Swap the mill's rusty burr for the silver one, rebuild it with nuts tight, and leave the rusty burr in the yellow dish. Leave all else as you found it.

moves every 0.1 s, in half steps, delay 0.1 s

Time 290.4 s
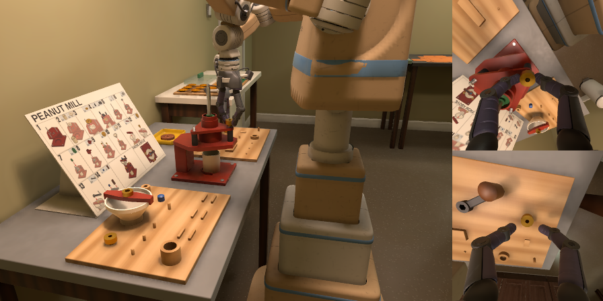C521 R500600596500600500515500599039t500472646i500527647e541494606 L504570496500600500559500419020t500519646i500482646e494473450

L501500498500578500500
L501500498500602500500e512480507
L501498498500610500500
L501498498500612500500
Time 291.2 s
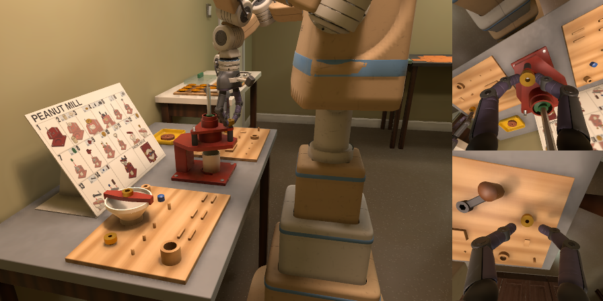C521 R500600596500600500515500599039t500472646i500527647e541494606 L504570496500600500423500436020t500519646i500482646e498466453

L501500498500614500500
L501500498502612500500e498506500
L501498498502614500500
L501500498500614500500e498506500
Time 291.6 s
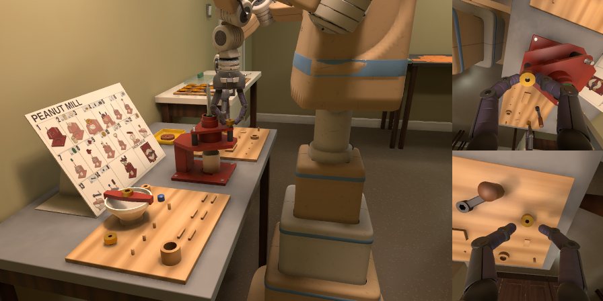C521 R500600596500600500515500599039t500472646i500527647e541494606 L504570496500600500401500515020t500518646i500482646e498466452

L501500498500610502500e496510501
L501498498500606502500
L503500497500608500500e499504502
L503500497500598500500
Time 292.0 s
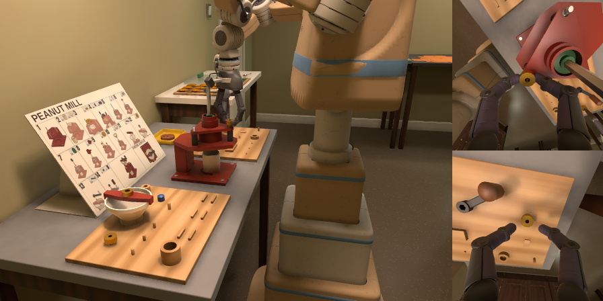C521 R500600596500600500515500599039t500472646i500527647e541494606 L504571496500600500442500581020t500518646i500482646e498466453

L501500498500562500500e498506500
L503498497500524500500
hold
hold
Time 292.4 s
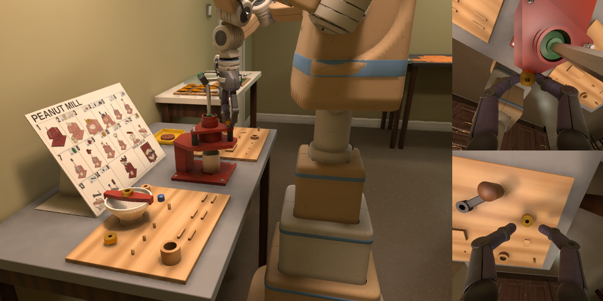C521 R500600596500600500515500599039t500472646i500527647e541494607 L504570496500600500467500594020t500519646i500482646e498466452

L503498497500498500500t500489496i500515494
L503496497500492500500t500496499i500505499
L503496497500474500500t500501500i500499500
L503496497500450500500t500503500i500497500
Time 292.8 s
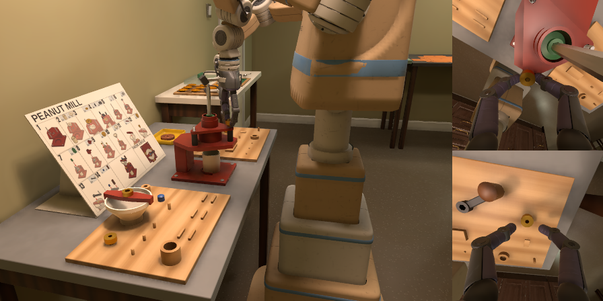C521 R500600596500600500515500599039t500472646i500527647e541494607 L504570496500600500459500591022t500520646i500481646e497467452

L503498497500422500500t500504500i500496500
L501498498500400500500
L500498498500388500500
L499498496500388500500t500501500e491520496
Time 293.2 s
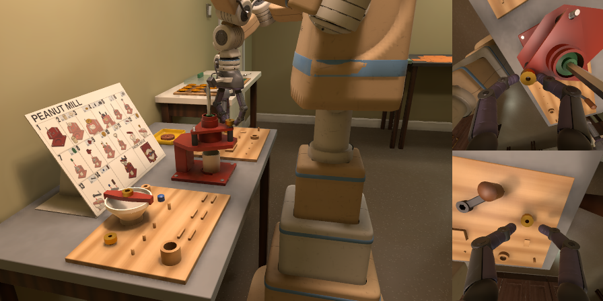C521 R500600596500600500515500599039t500472646i500527647e541494607 L504570496500600500410500544030t500524646i500477646e495471451

L501498498500388500500i500499500
L501498498500388500500t500502500
L501498498500388500500
L501498498500390500500i500499500
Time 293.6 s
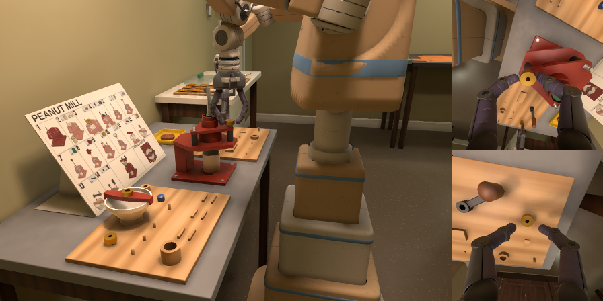C521 R500600596500600500515500599039t500472646i500527647e541494607 L504570496500600500407500464032t500525646i500477646e492476449

L503498497500388500500e493522498
L503498497500386500500e500502502
L501498498500386500500
L501496498500390500500e503496503
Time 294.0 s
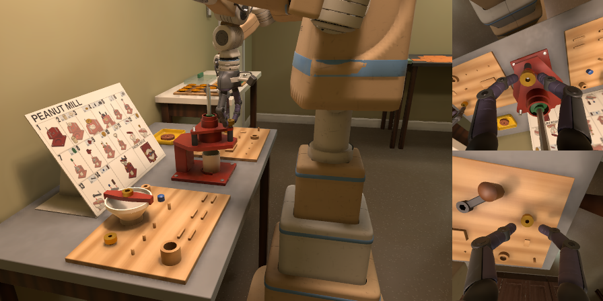C521 R500600596500600500515500599039t500472646i500527647e541494607 L504570496500600500464500407033t500525646i500476646e492478449

L501498498500386500500
L501498498500388500500e498506499
L501498498500390500500e500500500
L501496498500398500500
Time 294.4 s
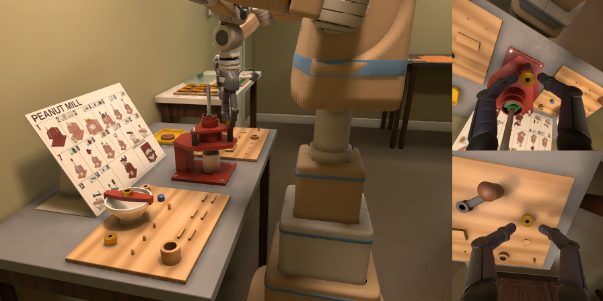C521 R500600596500600500515500599039t500472646i500527647e541494607 L504570496500600500544500410033t500525646i500476646e492478449

L503496497500432500500
L501498496500476500500
hold
L501498498
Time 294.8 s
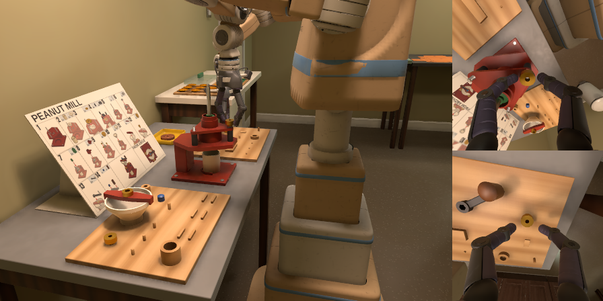C521 R500600596500600500515500599039t500472646i500527647e541494607 L504570496500600500569500428033t500525646i500476646e491480449

Lt500495500i500504500
L503498497
Lt500495500i500504500
L503498497500502502500t500495500i500505500
L501498498500508502500t500497499i500505499
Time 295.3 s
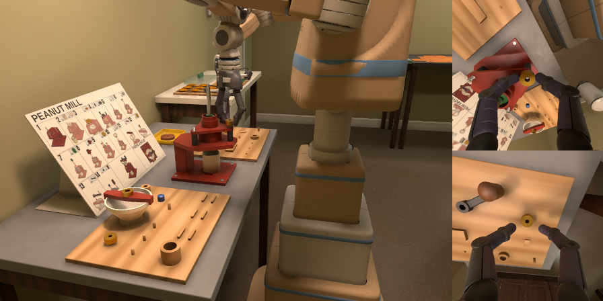C521 R500600596500600500515500599039t500472646i500527647e541494607 L504570496499600500568500427025t500520646i500479647e491480449

L501498498500526500500t500492497i500513496
L501498498500548500500t500487494i500520492e505484503
L501498498500578500500t500486494i500520491
L501496496500600500500t500485495i500521492
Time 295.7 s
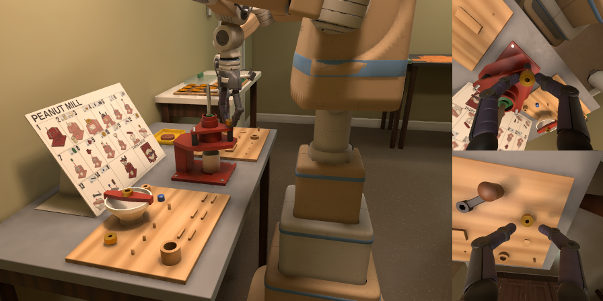C521 R500600596500600500515500599039t500472646i500527647e541494607 L504570496499600500539500408022t500519645i500481646e492477450

L501496498502610500500t500486495i500520492
L501496498500614500500e509474504
L501496498500612500500
L501496498500612500500
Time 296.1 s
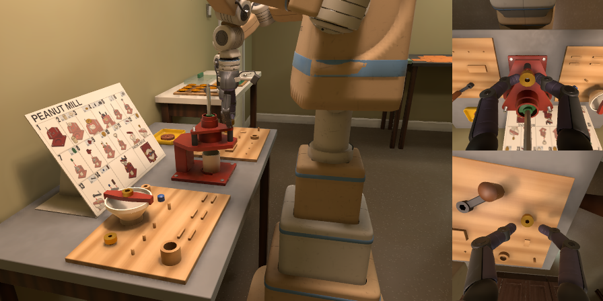C521 R500600596500600500515500599039t500472646i500527647e541494607 L504570496500600500460500408021t500519646i500481646e494472450

L501496498500614500500
L504496499500612500500e515476509
L504496499500614500500
L504496499500610500500
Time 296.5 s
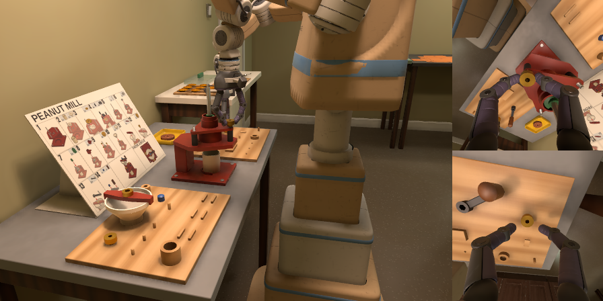C521 R500600596500600500515500599039t500472646i500527647e541494607 L504570496500600500405500469021t500519646i500481646e497468452

L504496499502612500500e507490504
L503498497502614500500e502496501
L503496497500614500500e498504500
L503496497500612500500
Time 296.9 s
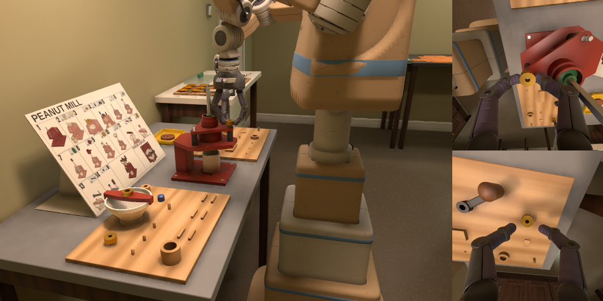C521 R500600596500600500515500599039t500472646i500527647e541494607 L504570496500600500413500550021t500519646i500482646e498466452

L503498497500610500500e500502502
L503496497500606500500
L503496497500566500500
L503498497500524500500
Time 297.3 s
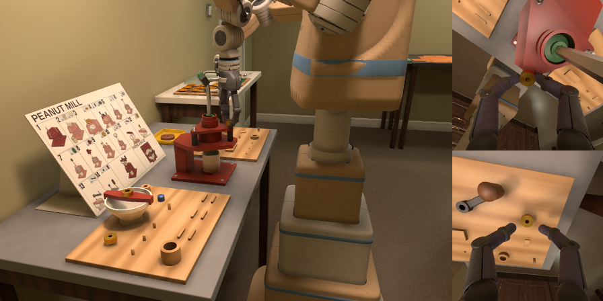C521 R500600596500600500515500599039t500472646i500527647e541494607 L504571496500600500464500593021t500519646i500482646e499465453

hold
hold
L503496497502496500500t500489496i500514495
L503496497502492500500t500496499i500505499
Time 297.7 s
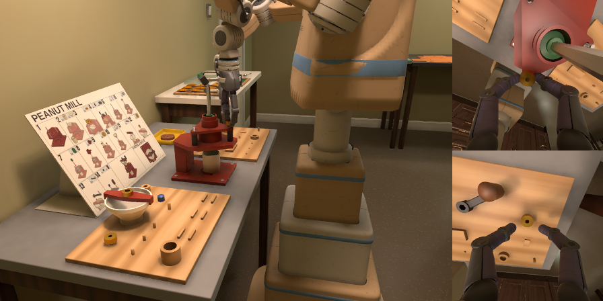C521 R500600596500600500515500599039t500472646i500527647e541494607 L504571496500600500466500594021t500519646i500481646e499465453

L503496497500474500500t500501500i500499500
L503498497500450500500t500503500i500497500
L503498497500420500500t500504500i500496500
L501498498500398500500
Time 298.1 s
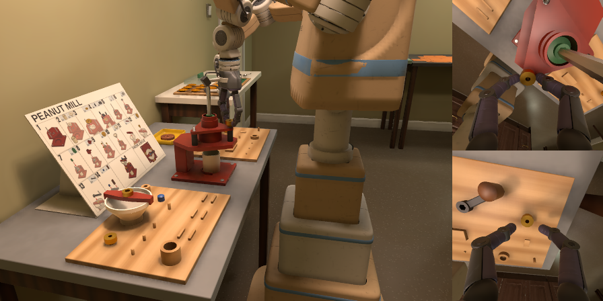C521 R500600596500600500515500599039t500472646i500527647e541494607 L505570496500600500435500576028t500523646i500479646e497467452

L501498498500390500500
L501498496500388500500
L501498496500388500500i500499500e491520496
L501498498500386500500
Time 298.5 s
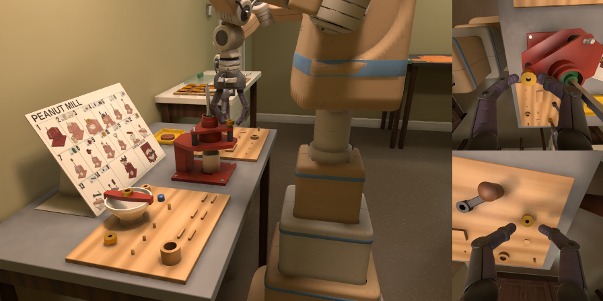C521 R500600596500600500515500599039t500472646i500527647e541494606 L504570496500600500400500494031t500524646i500476646e494472450

L502498500500388500500
L501498498500390500500
L501498498500388500500
L501498496500386500500t500501500e493518496
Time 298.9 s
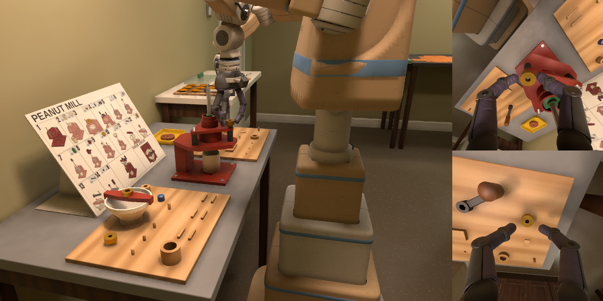C521 R500600596500600500515500599039t500472646i500527647e541494607 L504570496500600500429500430032t500524646i500476647e492478449

L501498498500386500500e500502502
L503496497500386500500
L503496497500388500500e500498500
L501498498502386500500e500498498
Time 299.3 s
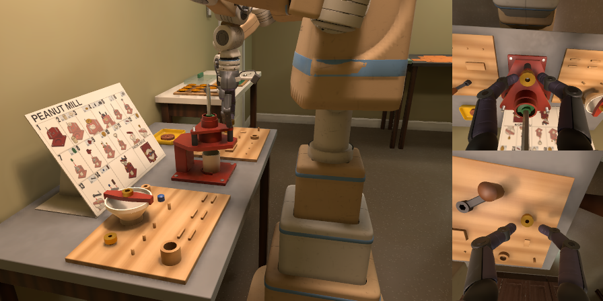C521 R500600596500600500515500599039t500472646i500527647e541494607 L504570496500600500505500400033t500525646i500476647e492478449

L501498498500388500500
L501498498500394500500
L501498498500434500500
hold
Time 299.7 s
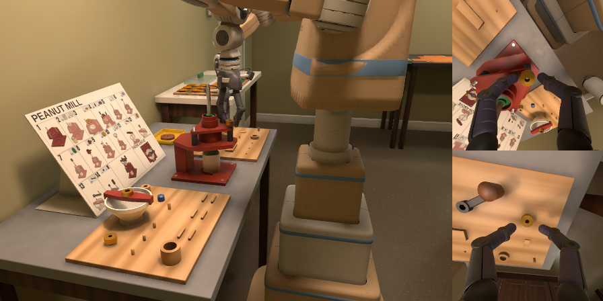C521 R500600596500600500515500599039t500472646i500527647e541494606 L504570496500600500568500427033t500525646i500476647e491481449

hold
hold
Lt500494500i500505500
hold
hold
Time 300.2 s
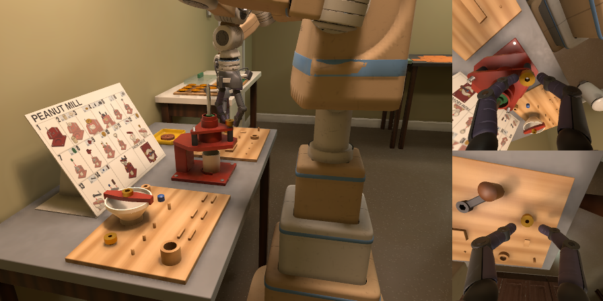C521 R500600596500600500515500599039t500472646i500527647e541494606 L504570496500600500569500427026t500521646i500479647e491481449

L503496497500506500500t500494500i500501500
L503496497500526500500t500496499i500505499
L501498498500550500500t500492496i500513495
L501498498502578500500t500487494i500522491e504482501
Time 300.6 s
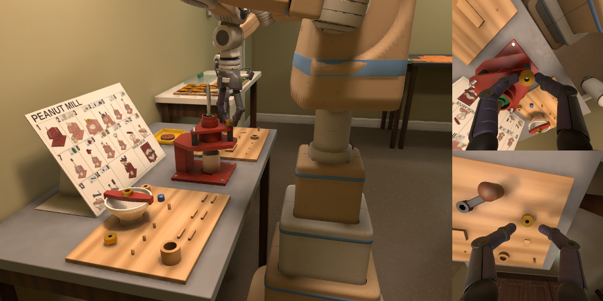C521 R500600596500600500515500599039t500472646i500527647e541494606 L504570496500600500553500415023t500519646i500479647e491480449

L501498498502598500500t500486494i500522491
L503496497500610502500
L503496497500614502500i500520492
L503496497500614500500e513474509
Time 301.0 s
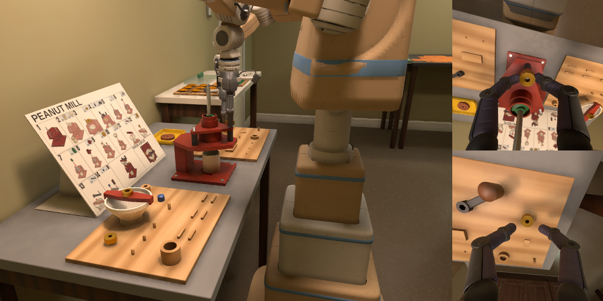C521 R500600596500600500515500599039t500472646i500527647e541494607 L504571496499600500479500402021t500519646i500481646e493476449

L503496497500614500500
L501496498500612500500
L503496497500612500500
L504496499500612500500e515476509
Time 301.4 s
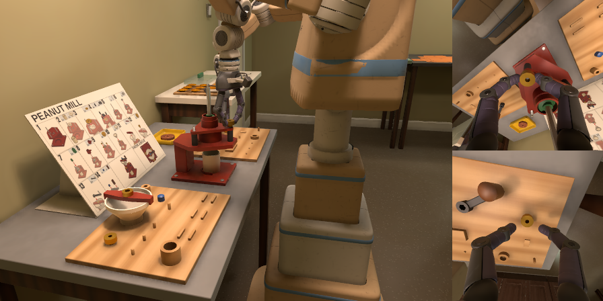C521 R500600596500600500515500599039t500472646i500527647e541494607 L504571496500600500414500449021t500519646i500481646e495471451

L504496499500614500500
L503496497500612500500
L503496497500614500500
L504496499500614500500e505494503
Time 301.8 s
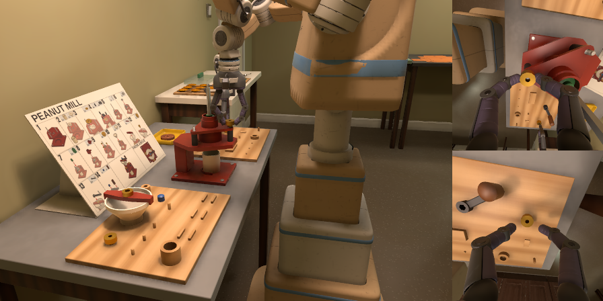C521 R500600596500600500515500599039t500472646i500527647e541494607 L504571496500600500405500530021t500519646i500482646e498466453

L504496499500614500500e496506499
L503496497502612500500
L503496497502604500500e498502499
L505496497500564500500
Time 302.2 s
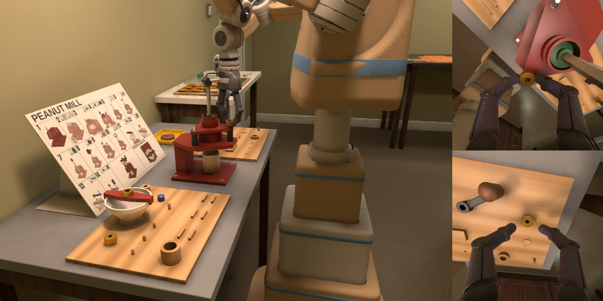C521 R500600596500600500515500599039t500472646i500527647e541494607 L504571496500600500456500590021t500519646i500482646e498466452

L503496497500524500500
hold
hold
L505496497500498500500t500489496i500515495
L505496497500492500500t500496499i500505499
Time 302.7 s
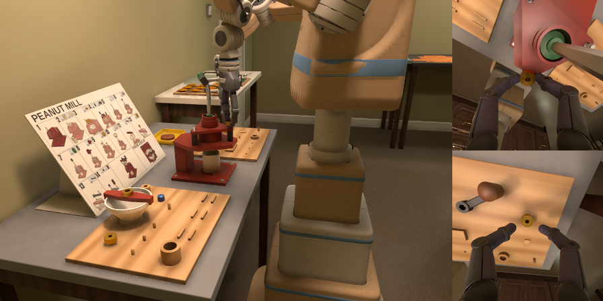C521 R500600596500600500515500599039t500472646i500527647e541494607 L504571496500600500467500594021t500519646i500482646e498466452

L503496497500472500500t500501500i500499500
L503496497500448500500t500503500i500497500
L503498497500420500500t500504500i500496500
L501498498500398500500
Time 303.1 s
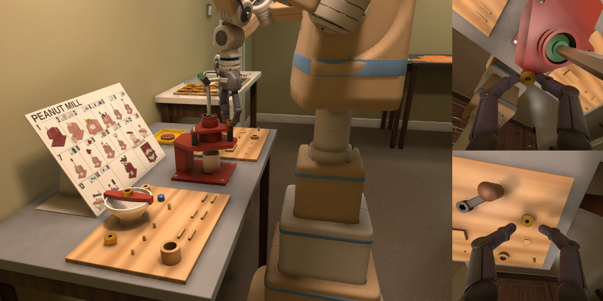C521 R500600596500600500515500599039t500472646i500527647e541494607 L505570496500600500442500582026t500522646i500480646e496468452

R501498498 L500498498500392500500
L501498498500388500500
L501498498500388500500i500499500
L501498498500388500500t500501500i500499500
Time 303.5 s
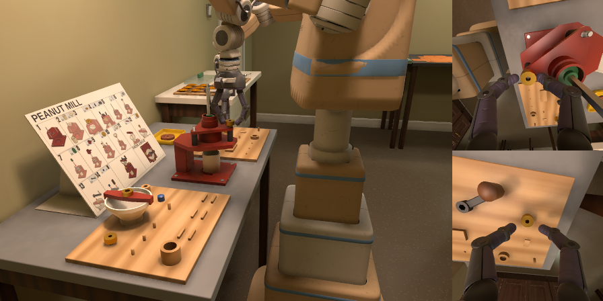C521 R500600596500600500515500599039t500472646i500527647e541494606 L505571496500600500401500515030t500524646i500477646e493474450

L501498498500388500500e493520498
L501498496500388500500i500499500
L501498496500386500500e495516497
L501498498500388500500e498506499
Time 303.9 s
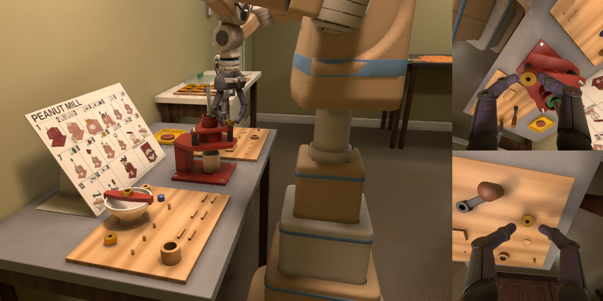C521 R500600596500600500515500599039t500472646i500527647e541494607 L504571496500600500429500429032t500525646i500476646e492478449

L501498498500386500500e500502502
L503496497500386500500e503496503
L503498497500388500500
L501498498500388500500e500500500
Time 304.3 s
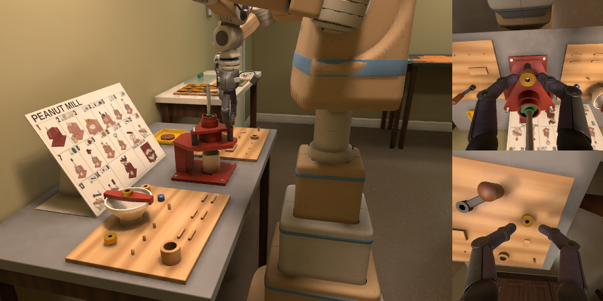C521 R500600596500600500515500599039t500472646i500527647e541494606 L505570496500600500494500400032t500525646i500476646e492478449

L501498498500386500500
L501496498500394502500e498510500
L501498498500432502500
L501498498502474500500
